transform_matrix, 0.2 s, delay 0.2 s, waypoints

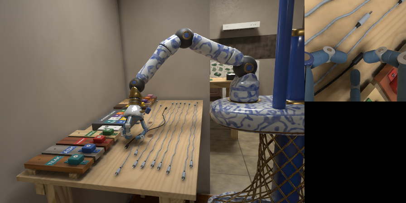R 560 351 34, -1 55 -84, 87 42 27, 30, tips 0 -23 133, 20 11 133, -20 11 133. Base. Camera 244 1155 395, 25 -94 -23, -97 -24 -6
matrix: -0.496 0.868 -0.008 0.560 0.725 0.419 0.547 0.351 0.478 0.266 -0.837 0.034; gripper: 0.030; thumb: 0.000 -0.023 0.133; index: 0.020 0.011 0.133; middle: -0.020 0.011 0.133
base: 0.000 0.000 0.000

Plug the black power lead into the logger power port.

matrix: -0.517 0.855 -0.042 0.578 0.700 0.451 0.554 0.356 0.492 0.257 -0.832 0.014; gripper: 0.007; thumb: 0.000 -0.011 0.126; index: 0.005 0.003 0.123; middle: -0.005 0.003 0.123
